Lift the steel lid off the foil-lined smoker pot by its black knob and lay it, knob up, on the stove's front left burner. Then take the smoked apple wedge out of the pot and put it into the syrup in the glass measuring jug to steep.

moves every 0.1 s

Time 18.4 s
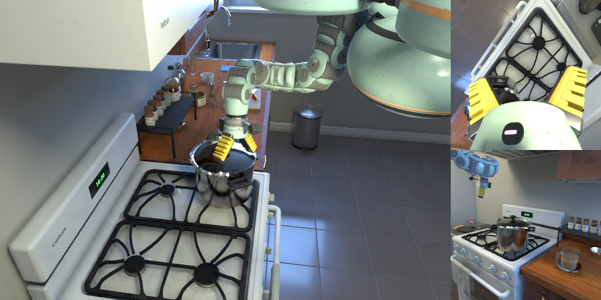C534 R509648464498597474426481435087e531605512

hold
R500502505498504500500
R500504513495509500500e511510516
R500508522492516500500e522519525
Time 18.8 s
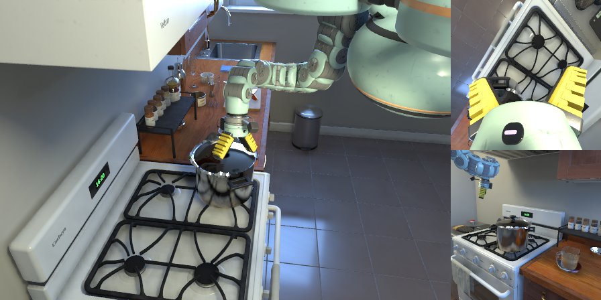C534 R509649468496595470421478443087e533606516

R500510529488522500496e531523531
R500511533486525500500e538518534
R499512535486526500500e542514532
R500513536486526500500e543514526
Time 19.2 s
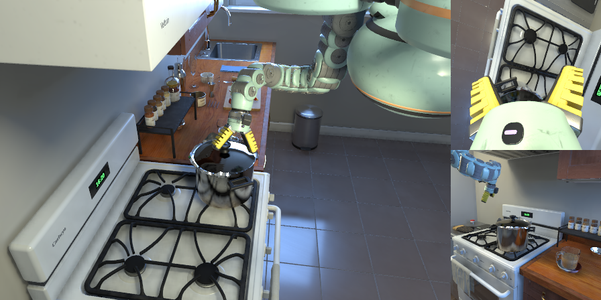C534 R508654482482588456407471479083e548614529

R500512536486527500496e545515520
R499512536486527500500e542515514
R499512536486526500500
R500513537486526500500
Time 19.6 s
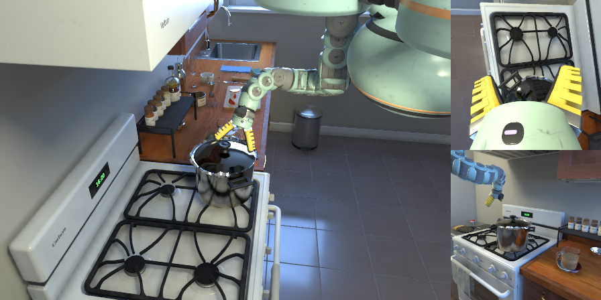C534 R508659497464578449407471522080e565620535

R499512537486527501496
R500513536486527500500
R499513536487527500497
R499512536487527500500
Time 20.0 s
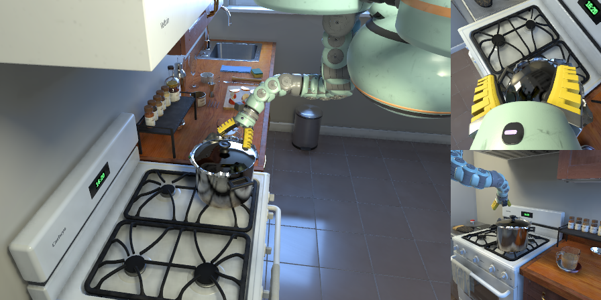C534 R508664513444568452423480561075e578625536

R499512536487527500500
R500513536487526500500
R500512534487525501497
R500511529489521500500
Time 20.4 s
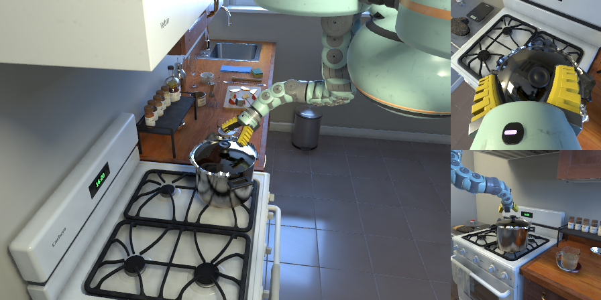C534 R508669528428559463451495587073e584630535

R499507521492516500500
R499504513496510500500
hold
R500500500500501500500
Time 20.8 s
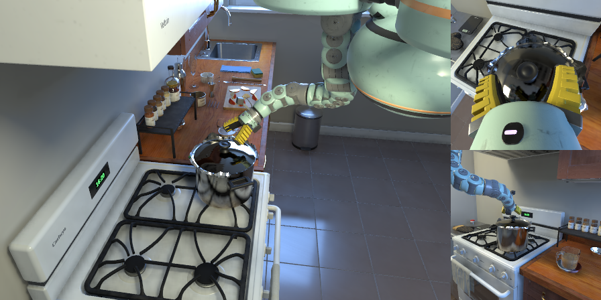C534 R508671533424557469462500592073e585632534

R500500499
R500500499500500500495
R497504499
R493511499500500500490
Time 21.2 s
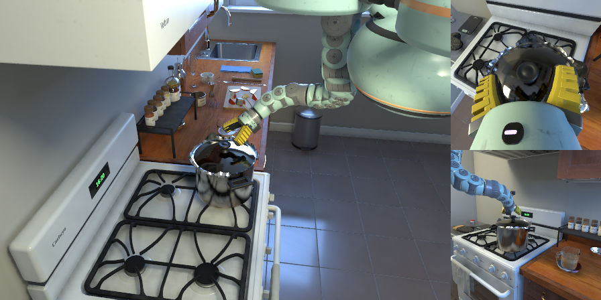C534 R507672532424557469462500592071e585633534

R490516498
R489518497500500499492
R489517497
R489515498
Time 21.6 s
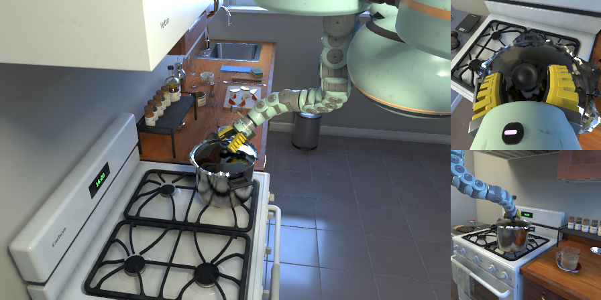C534 R502679531425557468461501592062e579637532

R494511499
hold
R500501500
R500500500500501500460
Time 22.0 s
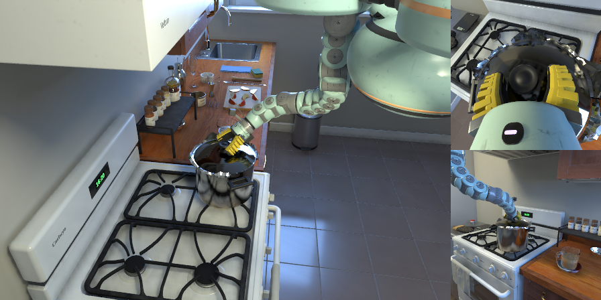C534 R501681531425557468461500592062e577638531

R500500500500501500460
R500500500500500500460
R500500500
hold
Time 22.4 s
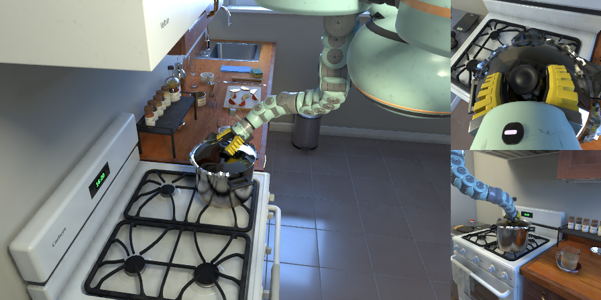C534 R501681531424557468462500592056e577638531

R500500501500500500460
R500500501500500500460
R500500501500500500460
R500500501500501500490
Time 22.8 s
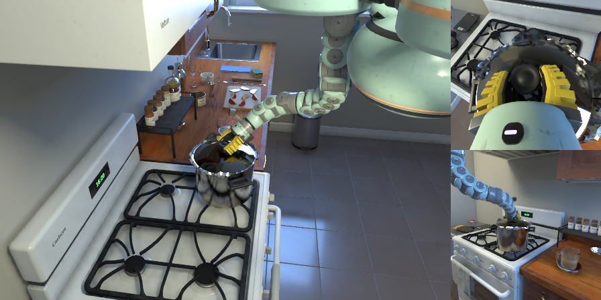C534 R501681530425557468461500592043e577638531

R500500501500501500490
R500500501500501500490
hold
hold
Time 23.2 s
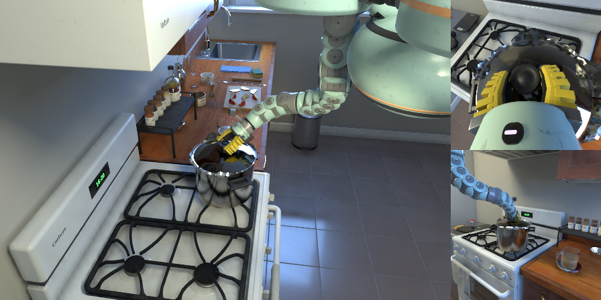C534 R501681530424557468462500592043e577638531

hold
hold
R500488502
R499476503501500500500
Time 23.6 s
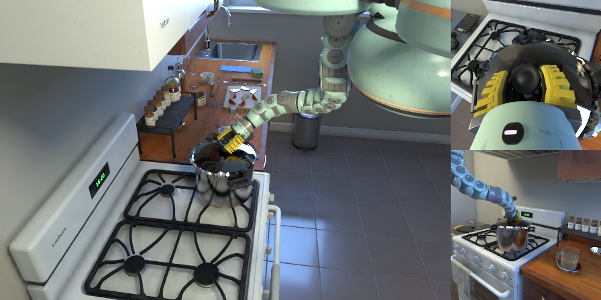C534 R501679531425558469462501593043e578637532

R498465502e506485508
R497464497
R496469482499498501500
R494478466499496501500
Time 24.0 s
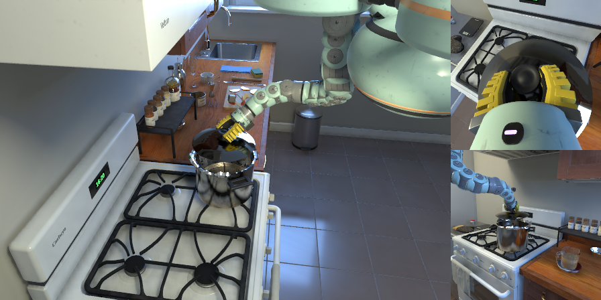C534 R500665527425558468461500592043e580631535

R492489454499494501500
R491496449499493500500
R491500448499494500500
R491499448500494501500
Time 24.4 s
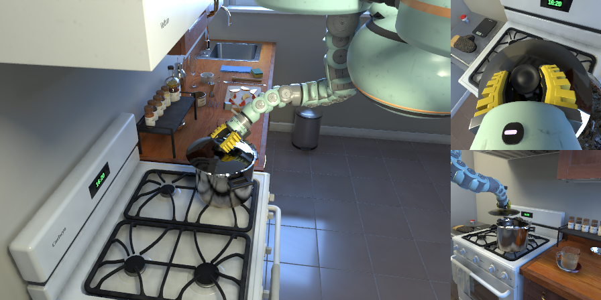C534 R496664505428558461453500588043e576630531

R493501448500493500500e485511479
R493501449500493500500
R492501449500494500500
R492501449500494500500
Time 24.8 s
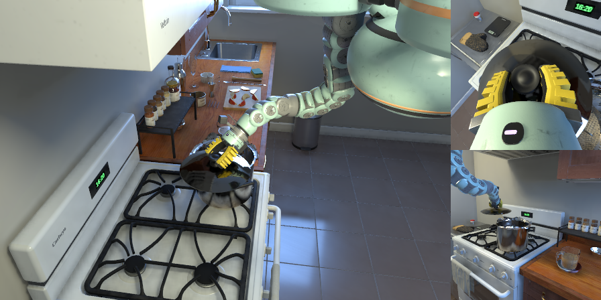C534 R493665483432558455445500583043e570635521

R491501449500494500500
R491504450501494500500
R491509451501494500500
R493515452500494500500
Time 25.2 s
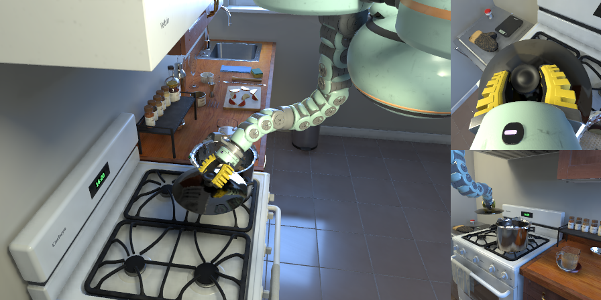C534 R490669462436558449438500578043e562639507

R493520453500494500500
R493524456500495500500
R494527459501495500500
R495525462501495500500
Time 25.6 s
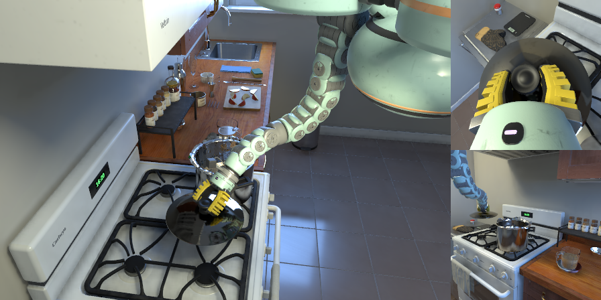C534 R487678445440558445433500574043e555641494

R496520470501496500500
R497514480
R498507491
hold
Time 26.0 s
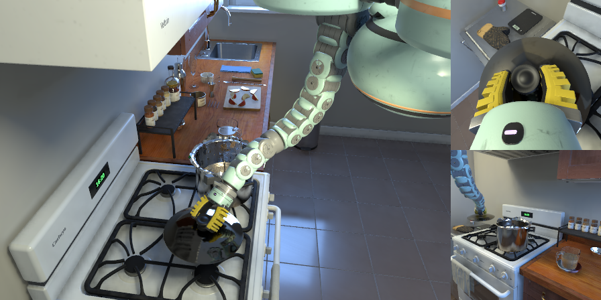C534 R486685435442558443430500571043e550641486

R498499502500500501500
hold
hold
hold
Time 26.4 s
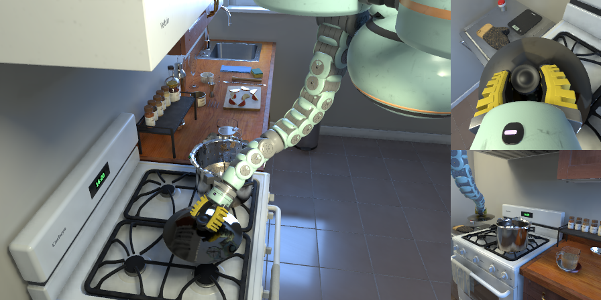C534 R486685435442558443430500571043e550641487

hold
R499499500
hold
hold
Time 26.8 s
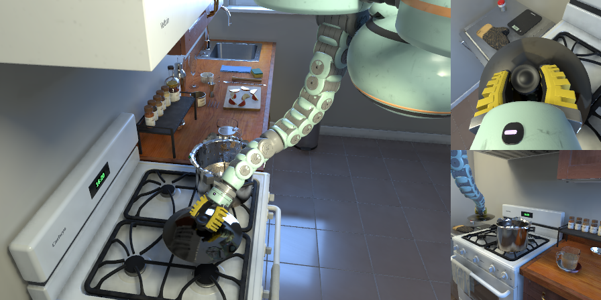C534 R486684435442558443430500571043e550641487

R499499500
hold
hold
R500500500
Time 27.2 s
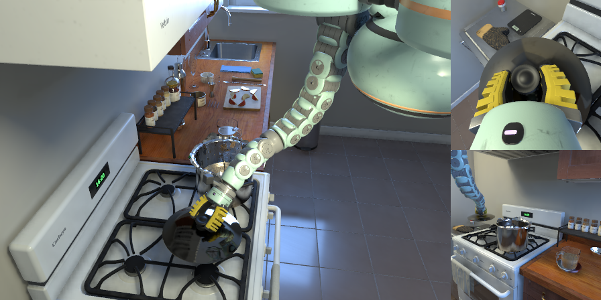C534 R485684435442558443430500571043e549641487

R500505500e500506501
R500512500e500514501
R500520500e500520500
R499524501e499522499
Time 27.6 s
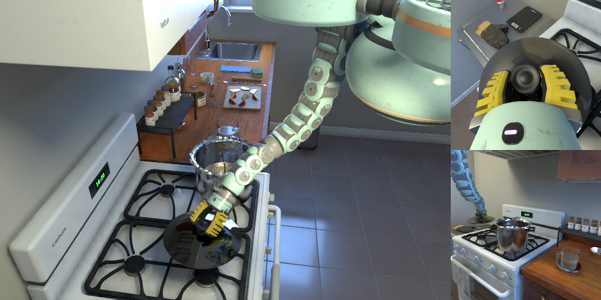C534 R485691435442558443430500571043e549646487

R499525501e499522500
R500523501e499522500
R500521500e500521500
R500521500e500521500
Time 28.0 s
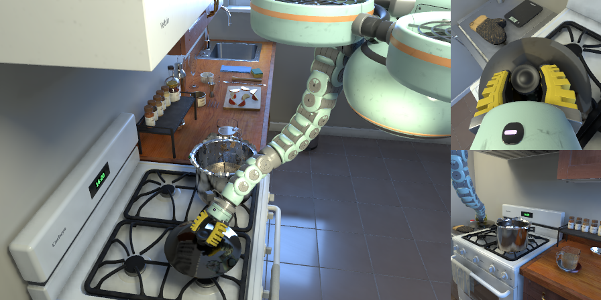C534 R485701435442558443430500571043e549655486

R500521500e500521500
R500520500e500521501
R500521501e500521501
R500520501e500521500
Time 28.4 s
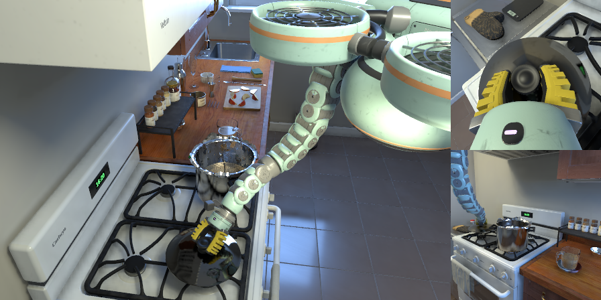C534 R485710435442558443430500571043e549664486

R500519501e501520500
R499517500e500520500
R500518500e500521500
R500516500e501521501
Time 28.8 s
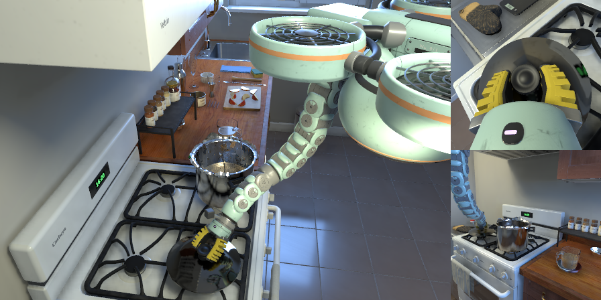C534 R486718435442558443430500571043e549673486

R500511500e502517501
Re500508500
hold
hold
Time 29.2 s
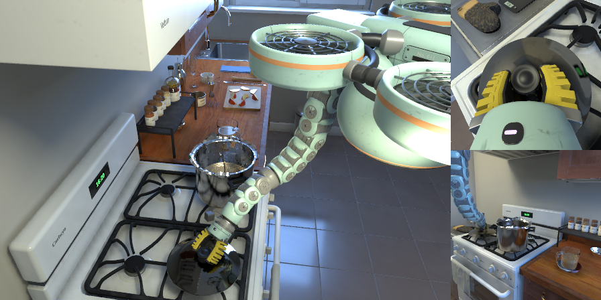C534 R485720435442558443430500571043e550677487

hold
hold
hold
hold
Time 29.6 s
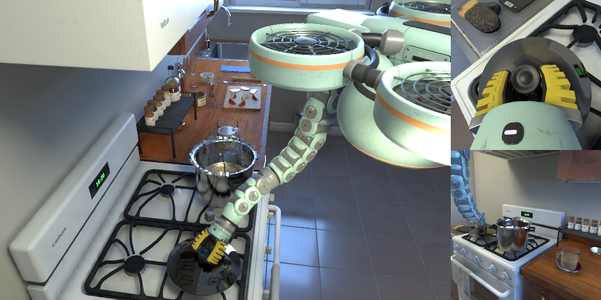C534 R485720435442558443430500571043e549677487

hold
hold
hold
hold
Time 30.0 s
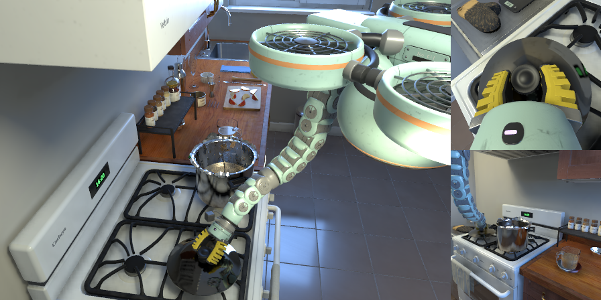C534 R485720435442558443430500571043e549677487

hold
R499502500
R499504500
R500505501
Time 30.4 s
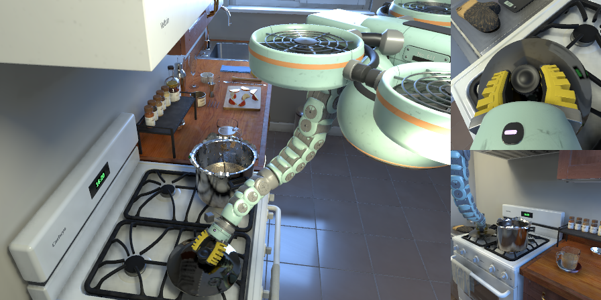C534 R485721435441558443430500571043e549677486

R501506501
R501506501
R500506500
R500499500500500500500
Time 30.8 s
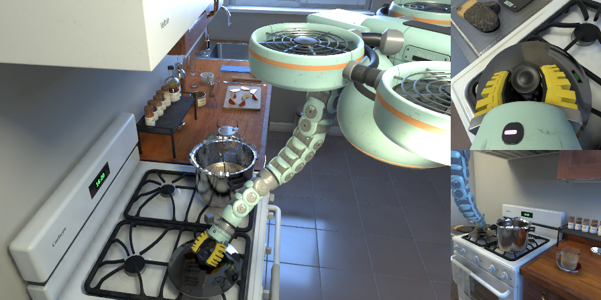C534 R485722435441557442430500571043e548677486

R501499501
R501500501501500500490
R500502501501500500490
R500502501501500500490
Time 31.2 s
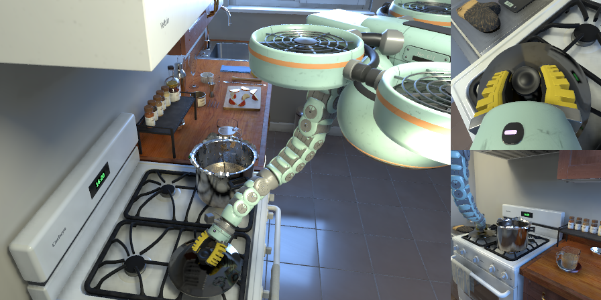C534 R485721435441557442430500571041e549677486

R501502501501500500490
R500499500500500500500
hold
R500500500
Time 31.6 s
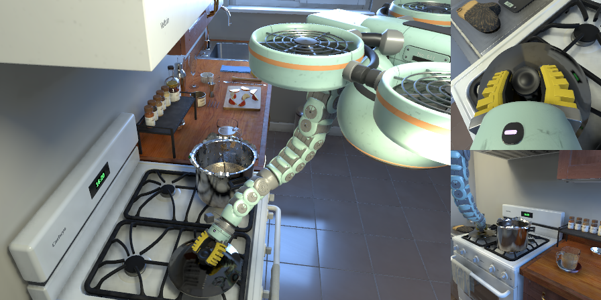C534 R485721435441557442430500572040e549677486

hold
hold
R500499500500500500500
hold
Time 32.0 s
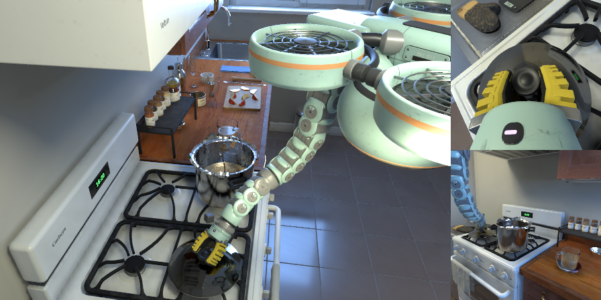C534 R485721435442557442430501572040e549677486

hold
hold
R500500500500500500523
hold
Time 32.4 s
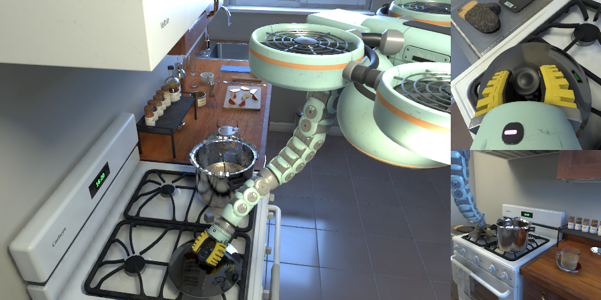C534 R485721435442557442430501572040e549677486

hold
hold
hold
hold
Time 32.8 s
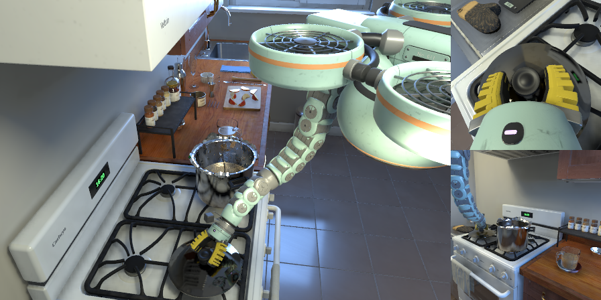C534 R485721435442557442430501572060e549677486

R500501500
hold
R500499500
R501494501501499500500
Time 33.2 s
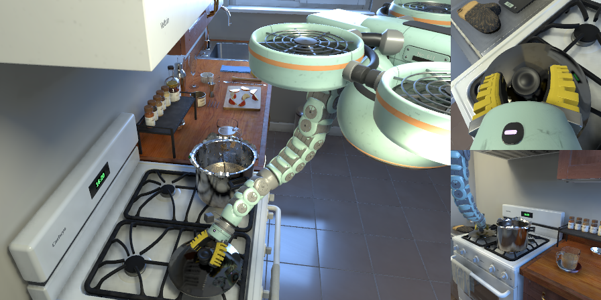C534 R485721435442557442430501571063e549677486

R501487501
R500476500
R499469500
R499468500
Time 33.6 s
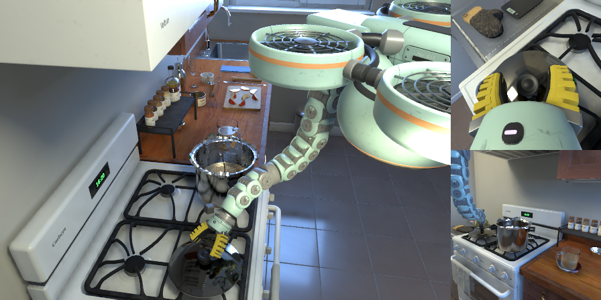C534 R485711435442558443430500571063e551675488

R500476499
R499487499
hold
hold
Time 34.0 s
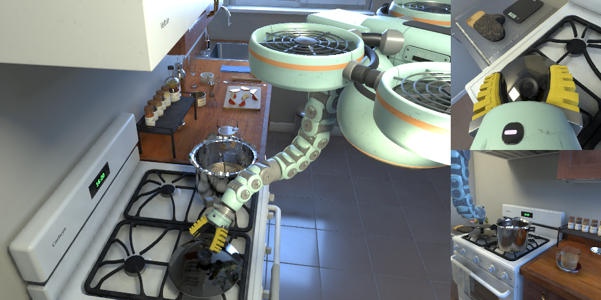C534 R485706435442558443430500571063e551674488

hold
hold
hold
R501500500
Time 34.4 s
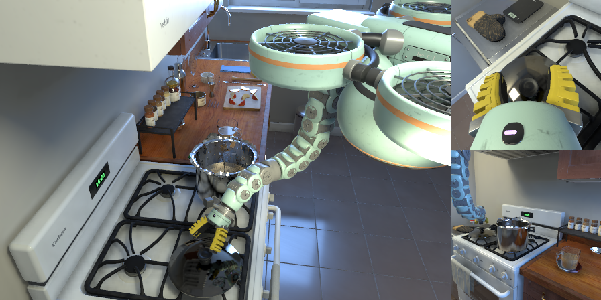C534 R485706435442558443430500571063e551674488

hold
hold
hold
R500490507502502499500e499497507
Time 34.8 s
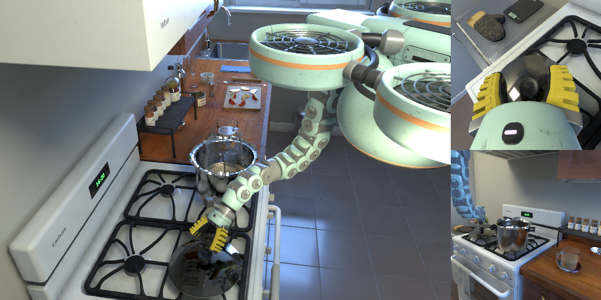C534 R486706436442558443430500571063e551674488

R501478516504505498500e498492514
R501466525505507496500e495485521
R502460531506509495500e490479525
R502458537507511493500e485474528
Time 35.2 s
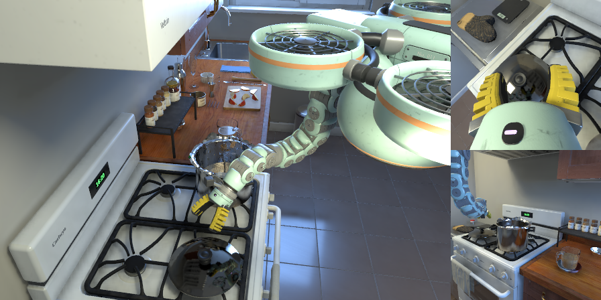C534 R486693445439564452437498578063e550669496

R502461540507512492500e482470529
R502468546506514491500e483469530
R502476551505516489500e486469532
R503485555504518487500e489471533
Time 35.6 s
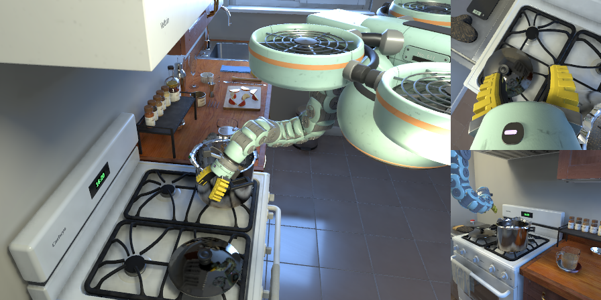C534 R487678467441576473456498590063e544656509

R503490558504519487500e492472534
R505494559504519487500e495473534
R505495559503520487500e498474533
R508499560501521485500e501477532
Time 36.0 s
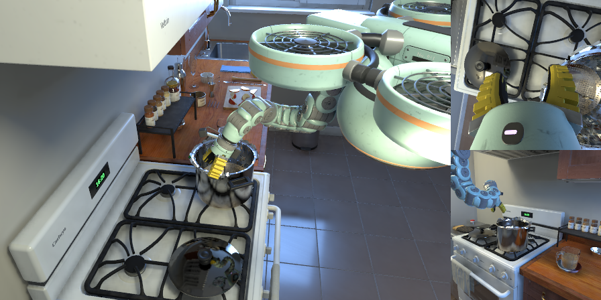C534 R489675492450586491483500598063e542645523

R511502559500522485500e504481529
R514504559499524485500
R516507557498524485503
R517509554498524485500
